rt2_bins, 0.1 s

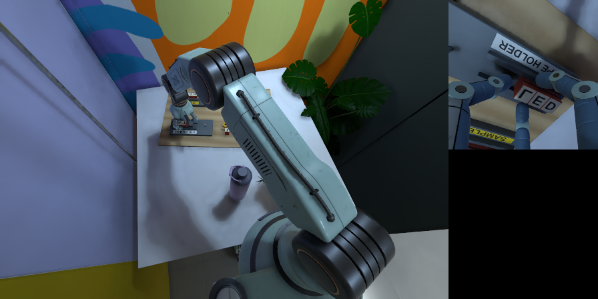R 571 269 800, 2 6 -100, 22 97 6, 37, tips 0 -24 146, 23 12 146, -26 14 146. Base. Head -12 63. Camera 31 197 1545, 44 -9 -89, -21 -98 0

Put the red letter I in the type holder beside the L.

0 128 128 128 128 128 128 184 128 128 128 128 128 128 130 127 128 128 128 128 128 128
